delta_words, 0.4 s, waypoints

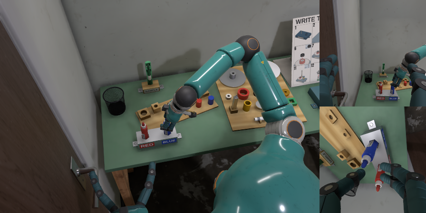R -29 903 677, -32 91 27, -12 24 -96, 27, tips 0 -23 145, 12 22 147, -12 21 147. L -130 640 320, -18 -11 98, 98 3 19, 126, tips 0 75 145, 12 -74 147, -12 -74 147. Base. Camera 1068, -5 77 64, 100 6 0

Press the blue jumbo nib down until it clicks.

R right 2 down 8 away 1 tipaway 0 open 1t500500500i500500500m500500500 L right 0 B500500500
